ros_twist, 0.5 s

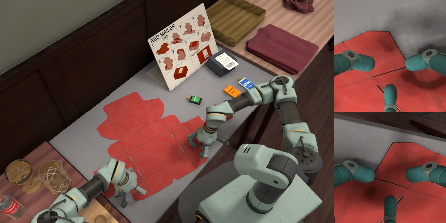R 396 -128 24, 0 23 -97, 0 97 23, 44, tips 0 -30 132, 26 15 133, -26 15 133. L 398 213 24, 0 -22 -97, 0 97 -22, 44, tips 0 30 133, 26 -15 132, -25 -15 132. Base. Camera -65 337 1185, 50 -32 -81, -54 -84 0

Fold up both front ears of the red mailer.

right_twist: {linear: {x: 0.001, y: 0.002, z: -0.028}, angular: {x: 0.00, y: 0.00, z: 0.00}}
right_gripper: {position: 0.044}
right_thumb: {thumb_x: 0.000, thumb_y: 0.000, thumb_z: 0.000}
right_index: {index_x: 0.000, index_y: 0.000, index_z: 0.000}
right_middle: {middle_x: 0.000, middle_y: 0.000, middle_z: 0.000}
left_twist: {linear: {x: -0.002, y: -0.001, z: -0.031}, angular: {x: 0.00, y: 0.00, z: 0.00}}
left_gripper: {position: 0.044}
left_thumb: {thumb_x: 0.000, thumb_y: 0.000, thumb_z: 0.000}
left_index: {index_x: 0.000, index_y: 0.000, index_z: 0.000}
left_middle: {middle_x: 0.000, middle_y: 0.000, middle_z: 0.000}
cmd_vel: {linear: {x: 0.000, y: 0.000}, angular: {z: 0.000}}
